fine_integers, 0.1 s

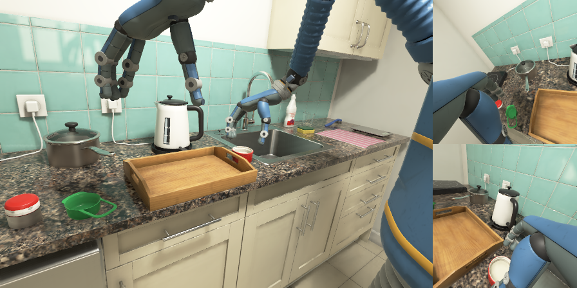R 601 -396 106, 10 32 -94, 96 -28 0, 110, tips 27 7 198, 37 143 200, 7 143 200, -22 144 194. L 787 47 311, 0 0 -100, -100 0 0, 154, tips 26 17 196, 37 -167 199, 7 -168 200, -22 -169 194. Camera 560 548 380, 16 -93 -32, -98 -19 7
60089,-39551,10600,-23286,-17442,-4064,10997,2654,718,19829,3689,14266,20003,712,14345,19957,-2188,14394,19367,78664,4665,31063,22212,-22216,-45,15360,2645,1729,19639,3710,-16704,19850,708,-16765,19956,-2206,-16856,19366

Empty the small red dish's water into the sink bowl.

60173,-39565,9819,-23278,-17437,-4067,11037,2669,676,19828,3687,14331,19978,707,14269,19954,-2195,14402,19368,78681,4659,31050,22214,-22214,-22,15360,2645,1729,19639,3710,-16704,19850,708,-16765,19956,-2206,-16856,19366
